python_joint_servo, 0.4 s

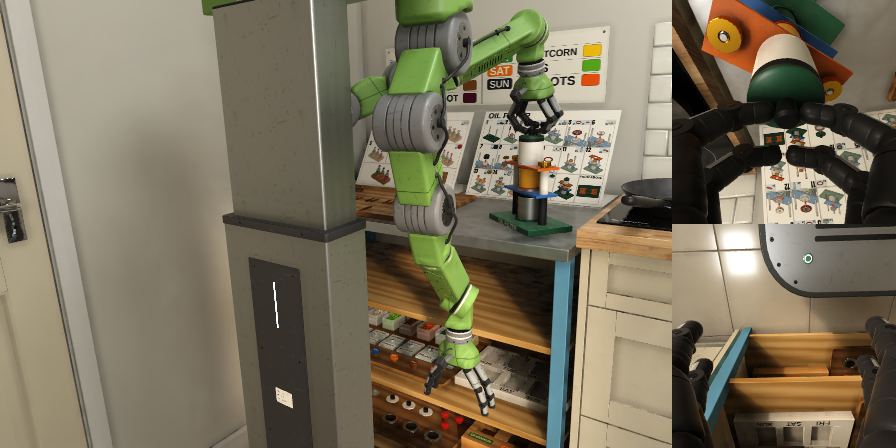R joints -8 -40 47 36 13 -50 -69, 211 -181 514, 0 0 -100, 0 100 0, 126, tips 18 -74 147, 18 74 147, -18 74 147, -18 -74 147. L joints -46 46 52 17 35 -129 -12, 553 -217 1099, 27 -1 -96, 17 98 4, 17, tips 19 18 131, 18 -15 131, -18 -9 128, -18 10 128. Torso joints 718. Base. Camera -815 -719 1247, 73 63 -25, 64 -76 -6
right.servo_j([-0.132, -0.697, 0.824, 0.627, 0.229, -0.878, -1.207])
right.gripper.move(0.126)
right.move_thumb(0.018, -0.074, 0.147)
right.move_index(0.018, 0.074, 0.147)
right.move_middle(-0.018, 0.074, 0.147)
right.move_ring(-0.018, -0.074, 0.147)
left.servo_j([-0.797, 0.807, 0.901, 0.298, 0.615, -2.256, -0.202])
left.gripper.move(0.017)
left.move_thumb(0.019, 0.018, 0.131)
left.move_index(0.018, -0.015, 0.131)
left.move_middle(-0.018, -0.009, 0.128)
left.move_ring(-0.018, 0.010, 0.128)
torso.move(0.718)
base.move(0.000, 0.000, 0.000)

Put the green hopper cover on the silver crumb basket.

left.gripper.move(0.028)
left.move_thumb(0.019, 0.022, 0.131)
left.move_index(0.018, -0.022, 0.130)
left.move_middle(-0.018, -0.021, 0.130)
left.move_ring(-0.018, 0.022, 0.130)
